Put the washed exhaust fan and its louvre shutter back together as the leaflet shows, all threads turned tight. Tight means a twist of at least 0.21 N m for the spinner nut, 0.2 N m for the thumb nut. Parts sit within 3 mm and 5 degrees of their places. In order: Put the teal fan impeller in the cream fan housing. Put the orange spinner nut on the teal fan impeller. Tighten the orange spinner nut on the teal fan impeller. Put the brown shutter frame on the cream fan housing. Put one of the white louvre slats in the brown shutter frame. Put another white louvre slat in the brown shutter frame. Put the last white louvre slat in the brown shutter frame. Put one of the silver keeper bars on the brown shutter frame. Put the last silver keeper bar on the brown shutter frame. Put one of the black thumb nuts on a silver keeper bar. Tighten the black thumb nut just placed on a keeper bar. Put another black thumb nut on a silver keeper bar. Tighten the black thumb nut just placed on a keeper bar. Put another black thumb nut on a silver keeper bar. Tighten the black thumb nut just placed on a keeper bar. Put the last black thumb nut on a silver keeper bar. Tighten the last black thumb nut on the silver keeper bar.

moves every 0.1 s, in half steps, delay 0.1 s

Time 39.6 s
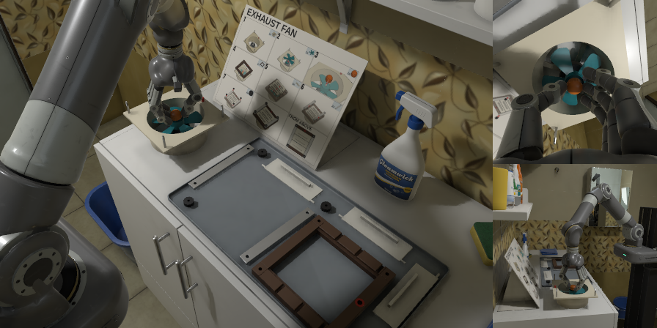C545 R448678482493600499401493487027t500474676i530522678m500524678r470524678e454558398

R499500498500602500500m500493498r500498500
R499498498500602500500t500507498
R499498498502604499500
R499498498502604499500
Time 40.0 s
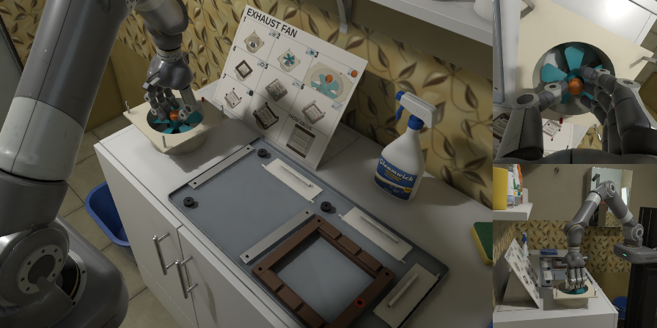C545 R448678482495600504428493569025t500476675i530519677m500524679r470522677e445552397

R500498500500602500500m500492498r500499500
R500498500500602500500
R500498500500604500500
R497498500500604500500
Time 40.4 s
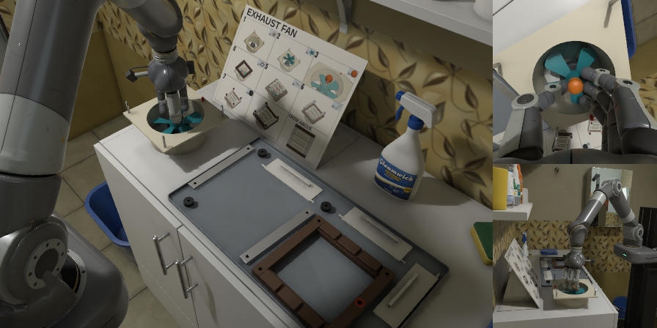C545 R448678482500600507498493600025t500476675i530519677m500524679r470521677e436550398

R498498501499602498500
R498498501499602498500
R500500500500604500500
R500500500500602500500
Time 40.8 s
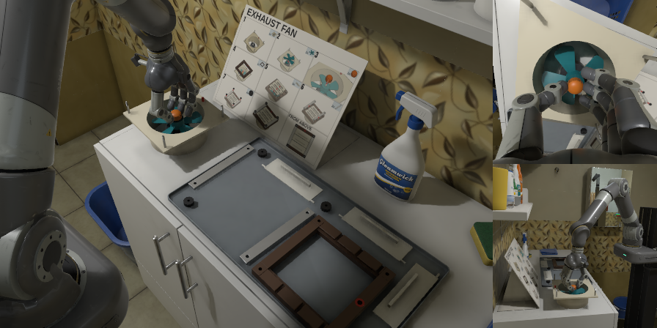C545 R448678482504600505562493578025t500476675i530519677m500524679r470521677e428550401

R500498500500602500500
R500500500499604498500
R500500500499604498500
R500498500499602498500
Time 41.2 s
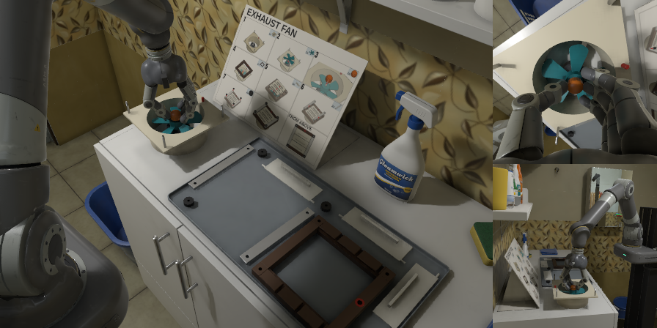C545 R448678482507600500600493500025t500476675i530519677m500524679r470521677e417554405

R501498502502602499500
R503500500502602499500
R502500499500602500500
R502500499500602500500
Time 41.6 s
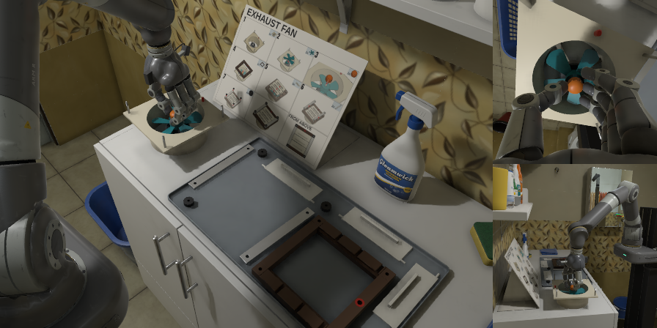C545 R448678482505600495571493430025t500476675i530519677m500524679r470521677e410558408

R502498499500604500500
R502500499500602500500
R502500499500602500500
R502500499498602501500
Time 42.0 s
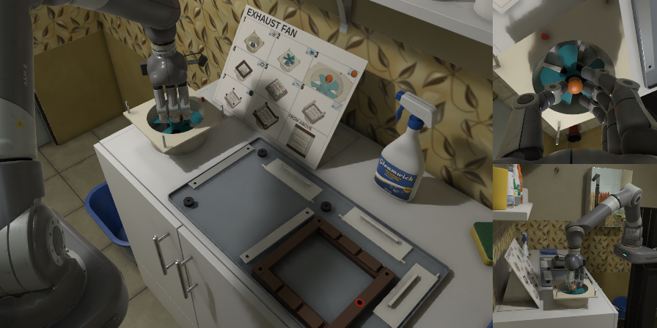C545 R448678483500600493500493400025t500476675i530519677m500524679r470521677e405562411

R502500499498582501500
R500500497500542500500
R500498497
hold
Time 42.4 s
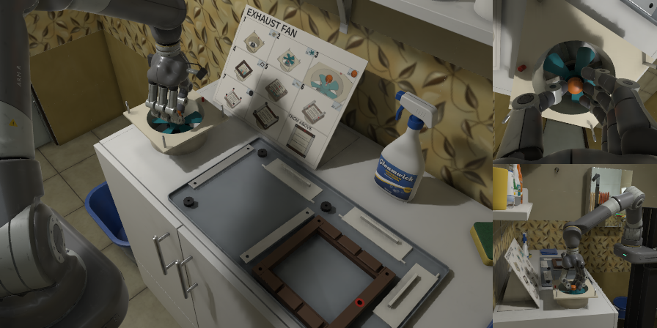C545 R448678483496600494453493412025t500476675i530519677m500524679r470521677e402565412

hold
Rt500504499m500496499
Rt500501500m500499500
Rt500499500i500502500m500501500r500502500
Rt500497500i500503500m500503500r500503500
Rt500496500i500505500m500504500r500505500
Rt500494499i500507500m500506499r500506500
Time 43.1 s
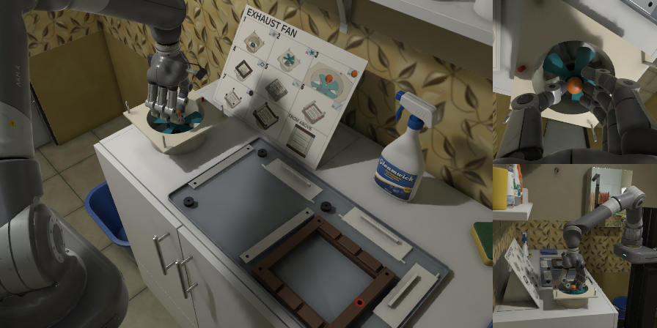C545 R448678482496600494453493412029t500473676i530521677m500526679r470522677e402564412

Rt500495500i500507501r500506501
Ri500506501m500503499
Rm500501500r500503501
hold
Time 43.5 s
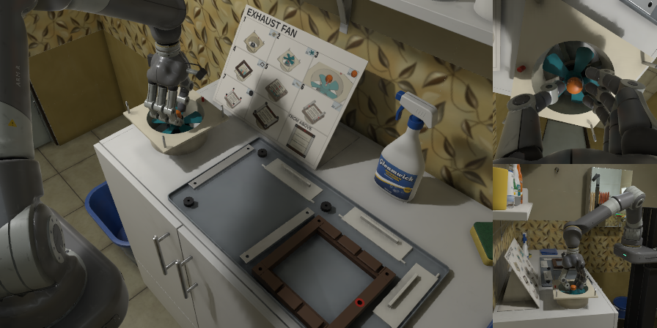C545 R448678482496600494454493412039t500468676i530529678m500530678r470529678e402564412

R500498500
R500496500
R499496498499496498500
R497496500499484498500
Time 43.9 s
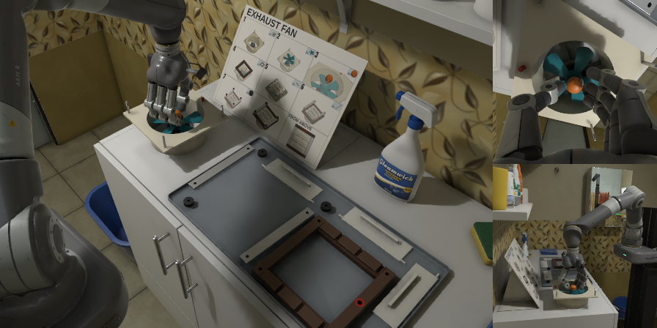C545 R448677482497600494455493411039t500468676i530529678m500531678r470529678e402564412

R498496501500460500500
R500498500500426500500
R500500497500404500500
R499500498500396500500
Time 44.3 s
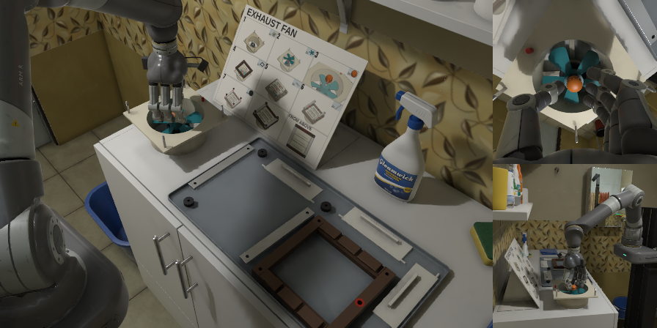C545 R448677482501600493503493400039t500468676i530529678m500531678r470529678e405561411

R497498500498396501500
R500498500498396501500
R500500500500396500500
R499500498501396502500
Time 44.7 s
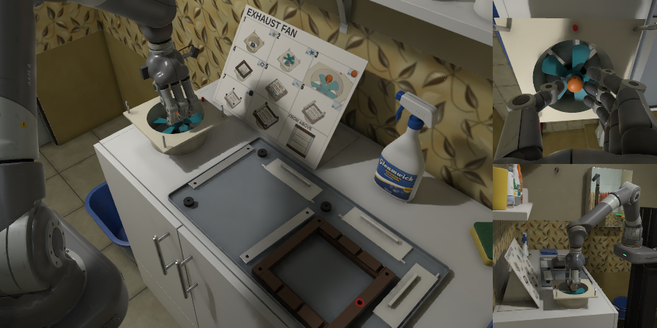C545 R448677482506600495574492434039t500468676i530529678m500531678r470529678e411557408

R499500496501396502500
R500498497500396500500
R500498497500396500500
R500500497500396500500
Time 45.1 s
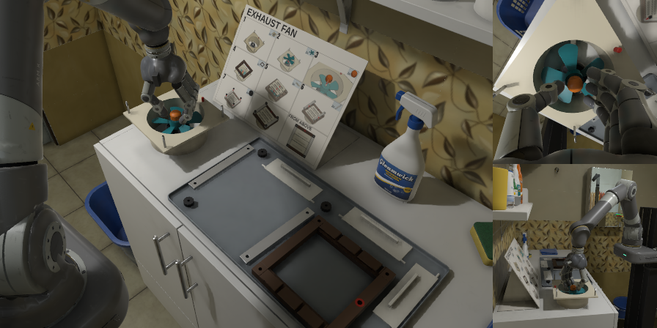C545 R447677482507600500599493508039t500468676i530529678m500531678r470529678e418552404

R502500499500396500500
R502498499498396501500
R502500499498396501500
R502500499500396503500
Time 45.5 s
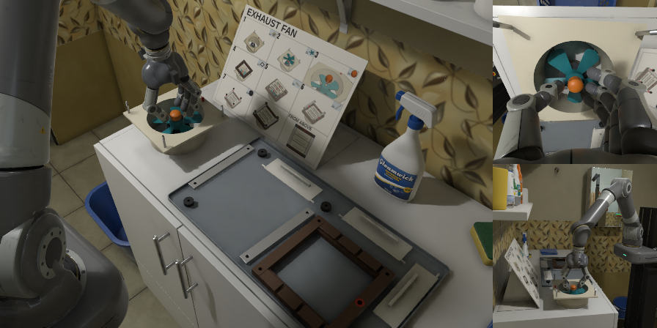C545 R447677482506600504571493570039t500468676i530529678m500531678r470529678e425550401

R502500499501396502500
R502500499500398500500
R502500499500400500500
R503500500498402501500
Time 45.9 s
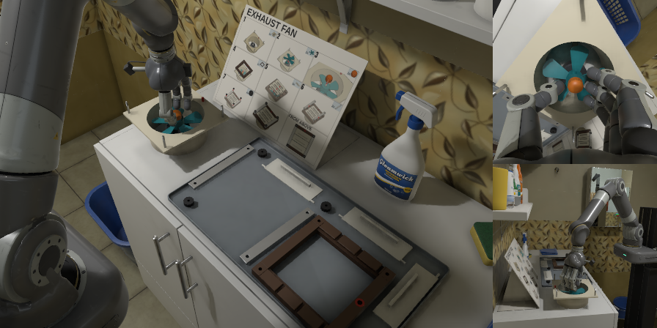C545 R448677482501600507499493600039t500468676i530529678m500531678r470529678e435549398

R503500500498402501500
R501500502500400500500
R500500500500400500500
R501500502498402501500
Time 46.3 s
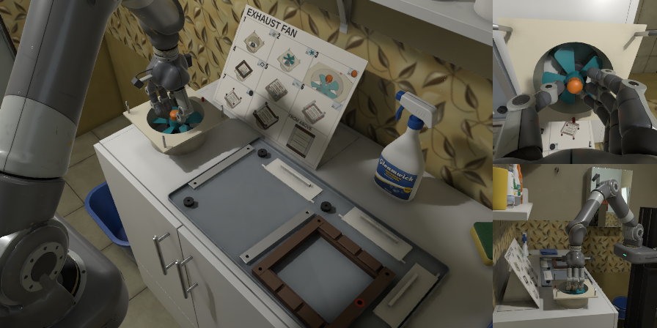C545 R448677482496600505430494571039t500468676i530529678m500531678r470529678e444552397

R501500502498402501500
R501500502500400503500
R501500502501400502500
R501500502500400500500
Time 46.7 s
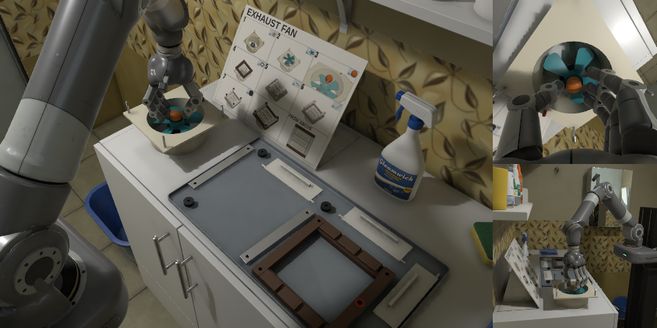C545 R448677482493600500400493494039t500468676i530529678m500531678r470529678e454557398

R498500501500402500500
R498502501500422500500
R500506500500450500500t500502500i500498500m500497500r500497500
R500506500500470500500t500505500i500496500m500495500r500495500
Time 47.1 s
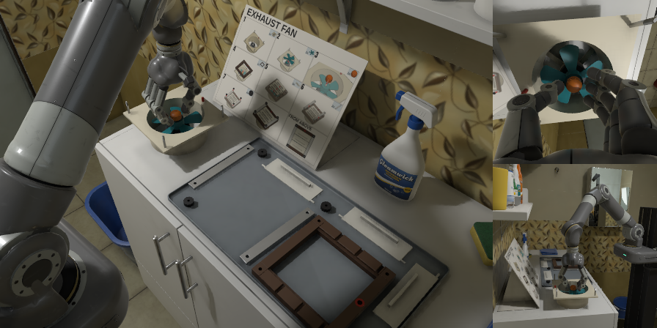C545 R448677482494600496421493440039t500468676i530529678m500530678r470529678e458560399

R500504500500482500500m500495500r500495500
R500502500500492500500t500505500i500496500m500495500r500495500
R500500500500500500500t500505500i500496500m500495500r500495500
R500500500500534500500t500499500i500496500m500495500
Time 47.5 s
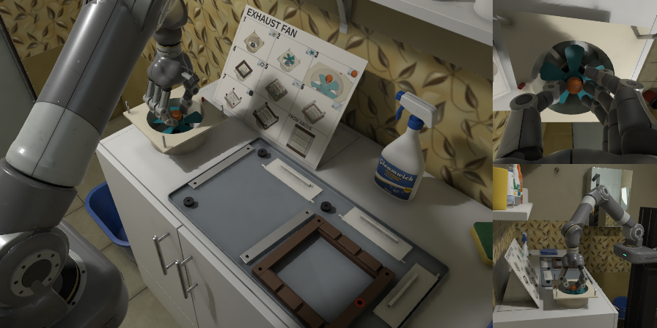C545 R448678482495600495426493433028t500473676i530524678m500524678r470523678e458561399

R500500497500578500500t500499500i500496501m500499500
R500500497500600500500t500503499i500501500m500498499
R500498497500604500500t500507498i500500499m500498498r500499499
R499498498500602500500t500509498i500499499m500496499r500498499
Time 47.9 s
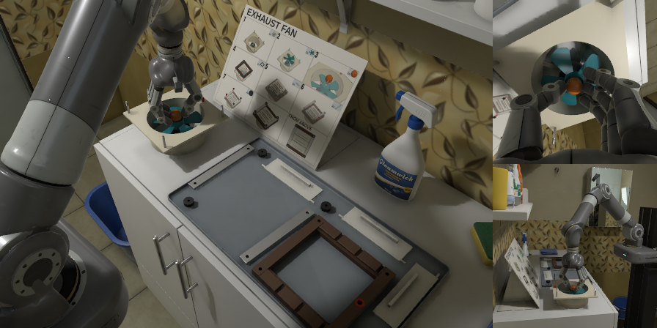C545 R448678482493600499400493495027t500473676i530523678m500523678r470521678e454557398

R500500497500602500500m500496499
R499498498500604500500m500495499r500498500
R497498497500604500500m500494498
R496500498500602500500t500506498i500499500m500493498r500498500
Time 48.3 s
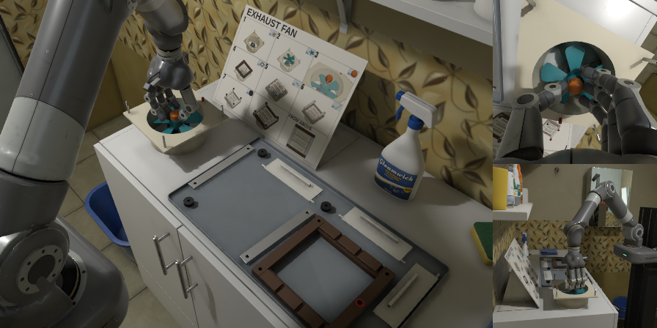C545 R448678482495600505426493567025t500476676i530521677m500524678r470519677e447553397

R497498500499602498500t500507498
R497498500499602498500i500499500
R497500500502602499500i500499500
R499498498502602499500
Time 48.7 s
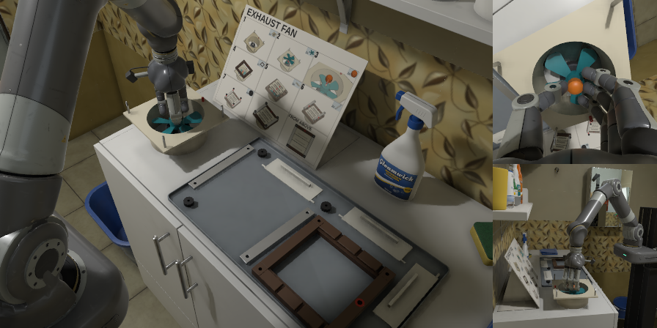C545 R448678482499600506486494599025t500476676i530520677m500524678r470517677e440551398

R499498498500604500500
R498500501500604500500i500499500m500491498r500499500
R498498501500602500500
R498498501499602498500
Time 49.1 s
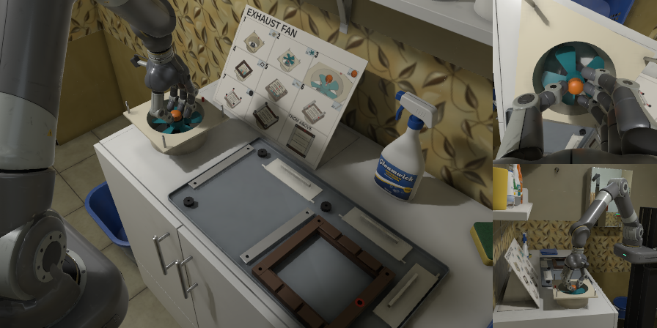C545 R447678482504600505568493573025t500476675i530519677m500525679r470517677e427550401

R500500500499604498500
R500500500500602500500
R500500500500602500500
R500500500499602498500
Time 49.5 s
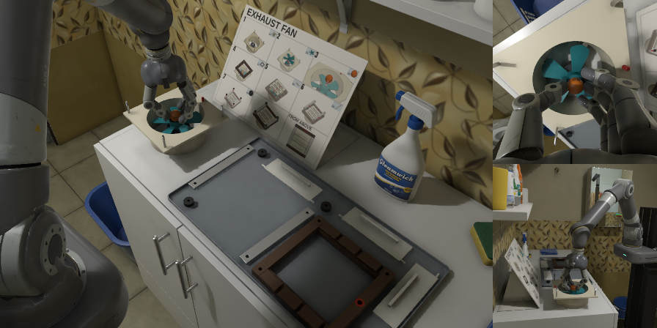C545 R447678482506600500600494503025t500476676i530519677m500524679r470517677e418553404

R500500500499604498500
R502500499500604500500t500505499
R500500497500602500500
R500500497500602500500
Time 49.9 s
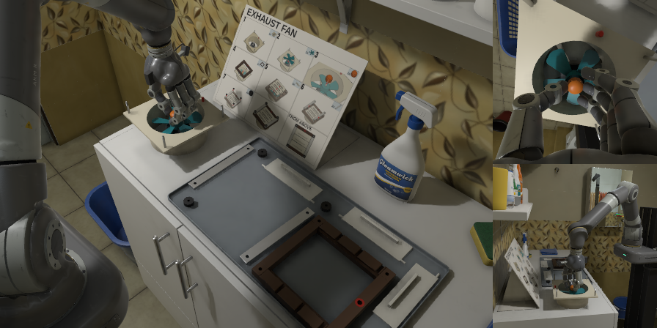C545 R448678482505600495572493431025t500476676i530519677m500524679r470516677e411557408

R500500497500602500500m500494498
R502500499499604498500i500501500r500501500
R502500499499604498500t500505498m500494498
R502500499500602500500
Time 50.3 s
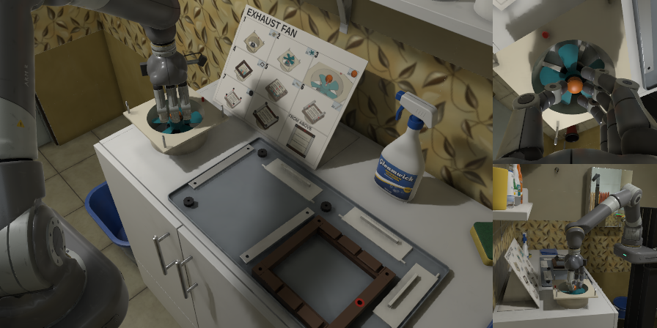C545 R448678483500600493502493400025t500475676i530519677m500524678r470517677e406562411

R502500499500600500500
R500500497500568500500t500506498m500493498
R500500497t500508498i500499500r500499500
R500500497500504500500
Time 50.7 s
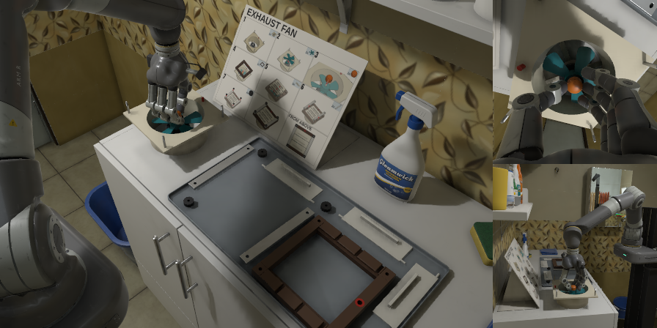C545 R448678483497600494454493412025t500475676i530520677m500523678r470517677e402565412

Rm500493498
hold
Rt500506498m500494499
Rt500503499m500498499
Rt500499500i500501500m500501500r500501500
Rt500498500i500502500m500502500r500502500
Rt500497500i500504500m500503500r500504500
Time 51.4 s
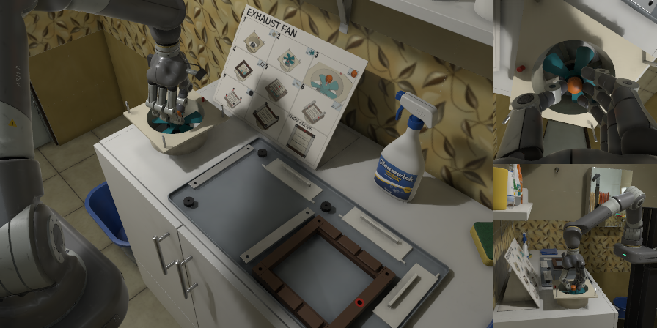C545 R448678482497600494453493412028t500473676i530520677m500524679r470517677e402565412

Rt500496500i500505500m500504500r500505500
Rt500493500i500508501m500506500r500511501
R500498500i500507501m500504500
Rt500497500r500508501
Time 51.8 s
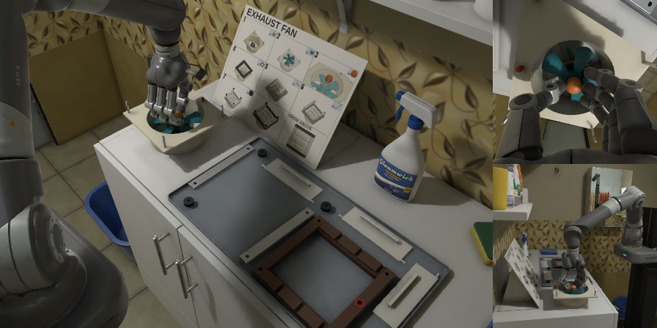C545 R448678482497600494453493412038t500468676i530527678m500530679r470526678e402564412

Ri500503500r500504500
Ri500502500
Rt500501499
R500496500500498500500
R500496500500490500500
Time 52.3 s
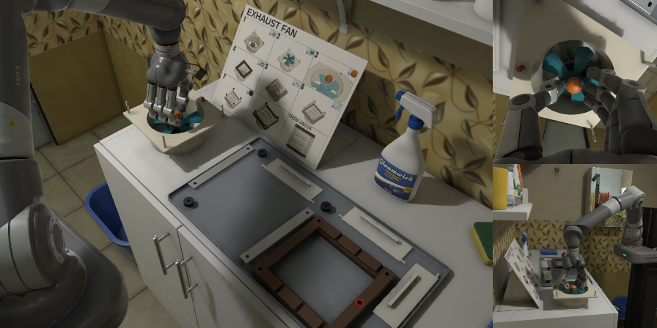C545 R448678482497600494454493412039t500467676i530530678m500530679r470530678e402564412

R500496500500478500500
R500498500500448500500
R500498500500414500500
R499500498500398500500
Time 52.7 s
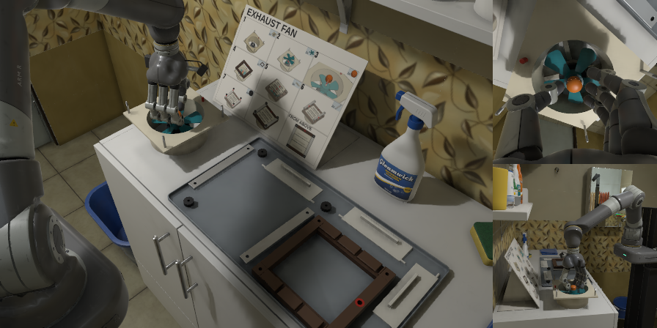C545 R448677482499600493482493402039t500468676i530530678m500530679r470530678e405562411

R499498498500396500500
R499498498500396500500
R499500498500396500500
R500500497500396500500
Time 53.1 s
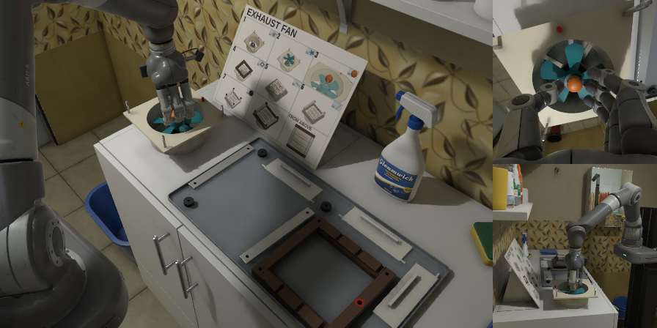C545 R447677482504600494558493419039t500468676i530530678m500530679r470530678e410558408

R499498498500396500500
R499500498500396500500
R500500497500396500500
R502500499498394501500
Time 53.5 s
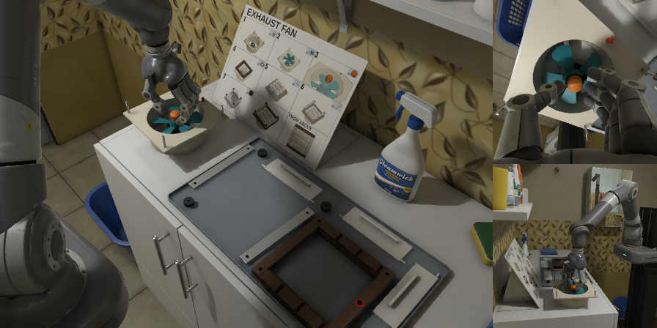C545 R447677482508600499599492486039t500468676i530530678m500530679r470530678e417553404

R502498499498396501500
R502500499501396502500
R500500497501396502500
R502498499500396500500
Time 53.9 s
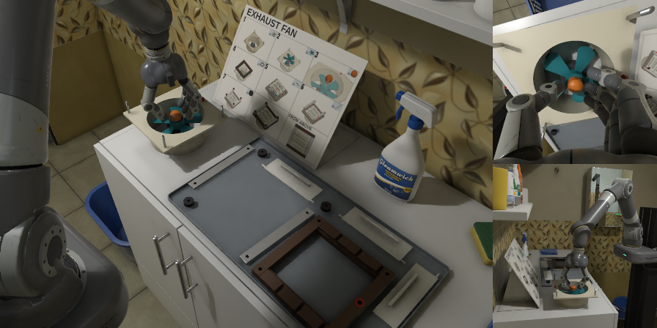C545 R447677482506600504578493562039t500468676i530530678m500530679r470530678e426550401

R502498499498396501500
R502500499498398501500
R503500500500400500500
R503500500501400502500
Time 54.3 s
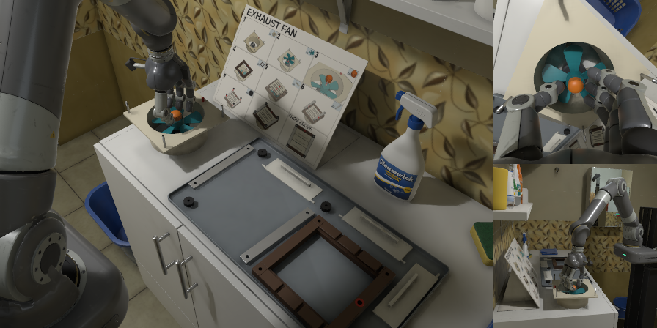C545 R448677482501600507511493599039t500468676i530530678m500530679r470530678e436550398

R502500499500400503500
R503500500498402501500
R501500502500402500500
R500500500500400500500
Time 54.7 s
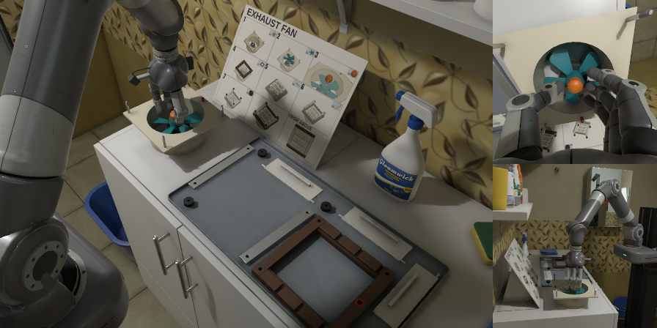C545 R448677482496600505439493579039t500468676i530530678m500530679r470530678e446552397

R501500502500400500500
R501502502498402501500
R500500503498402501500
R500500500500400500500
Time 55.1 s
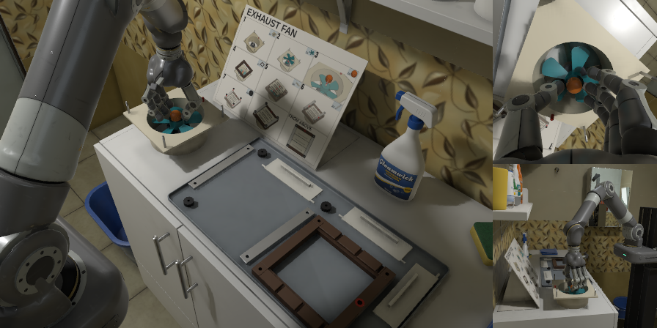C545 R448677482493600501401493515039t500468676i530530678m500530679r470530678e453557398

R501500502500396500500
R500502500500406500500
R498504501500434500500
R498504501500460500500t500506500i500495500m500494499r500495500
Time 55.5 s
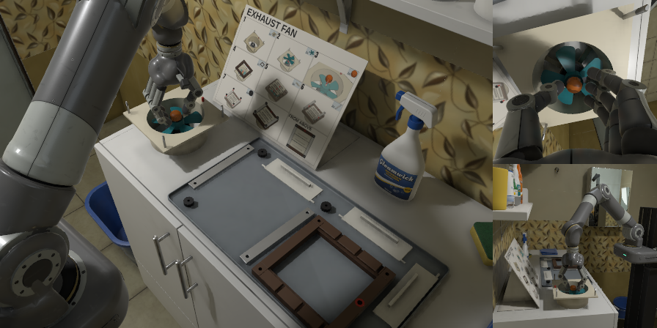C545 R448677482494600496413493451039t500468676i530530678m500530679r470530678e457560399

R500504500500476500500t500509500
R500504500500486500500t500504500m500494499
Rt500504500i500495500m500495500r500495500
R499500498500516500500t500499500i500495500m500496500r500496500
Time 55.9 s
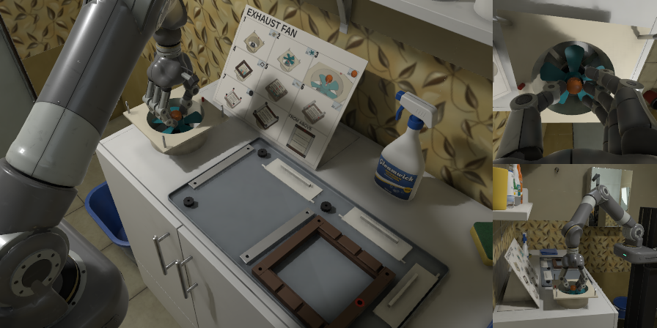C545 R448678482495600495427493432028t500473676i530525678m500525678r470525678e458561399

R499500498500558500500i500499500m500500501r500499500
R500500497500592500500t500503499m500500499
R502500499500602500500t500507498i500500499m500498499r500500499
R500498497500600500500t500509498i500498499m500497499r500498499
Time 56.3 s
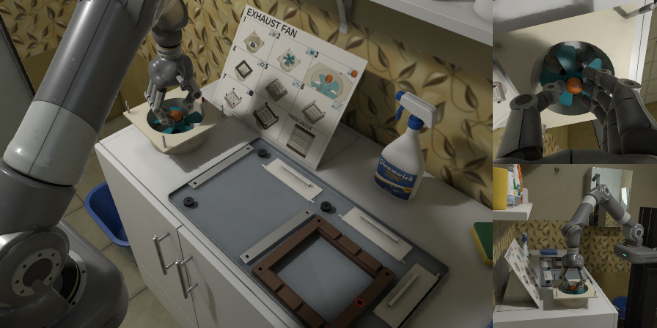C545 R448678482494600498403493475028t500473676i530523678m500524678r470523678e455558399

R499498498500600500500t500507498
R497498497500600500500m500495499r500498500
R497498497500600500500i500498500r500498500
R496498498502600499500t500506499
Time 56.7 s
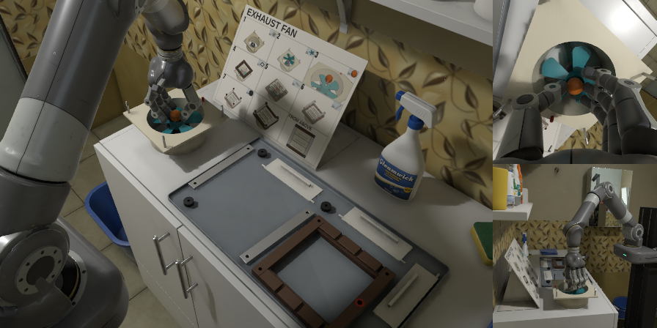C545 R448678482494600503413493549025t500475675i530521677m500524678r470521677e449554398

R496498498502598499500
R497498500500598500500m500494499
R497500500500600500500t500506498i500499500m500493498r500499500
R497500500500600500500t500506498
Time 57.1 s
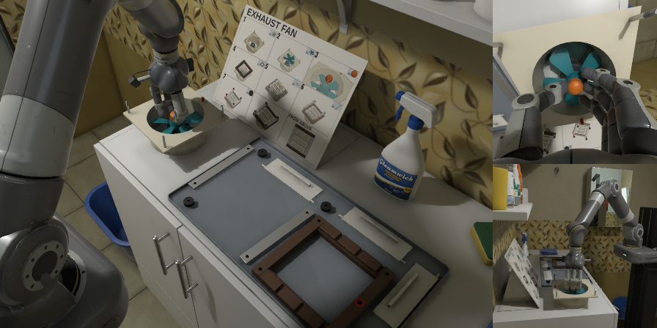C545 R448678482497600506463493593025t500476676i530520677m500524678r470520677e442551398

R497500500500602500500t500507498i500499500r500499500
R497500500500602500500t500506498m500492498r500499500
R498498501499604498500
R498500501499606498500i500499500
